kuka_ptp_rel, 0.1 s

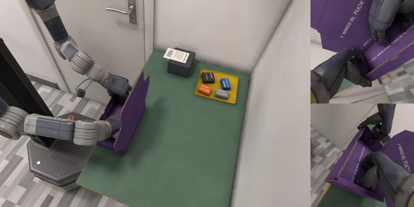R joints -1 28 -5 73 39 -87 -84, 515 -61 838, 17 2 -99, 1 100 2, 46, tips 16 18 124, 21 79 125, 4 79 125, -13 80 122, -28 82 109. L joints -4 11 -30 101 -27 -83 29, 468 89 869, 6 23 -97, -100 -2 -6, 47, tips 15 5 124, 20 -73 126, 5 -40 64, -9 -78 121, -20 -38 54. Torso joints 621. Base. Camera 778 -390 1605, -19 56 -81, 94 35 2

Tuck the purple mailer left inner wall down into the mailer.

R: PTP_REL {A1 0.03, A2 -0.08, A3 -0.03, A4 -0.73, A5 0.08, A6 0.23, A7 -0.52}
R: GRIP(48.1)
L: PTP_REL {A1 0.25, A2 -0.43, A3 0.23, A4 -0.05, A5 0.19, A6 0.46, A7 0.32}
L: GRIP(47.6)
L: SET_index({index_x 1.3, index_y -1.2, index_z -0.1})
L: SET_middle({middle_x 1.1, middle_y -0.1, middle_z -0.8})
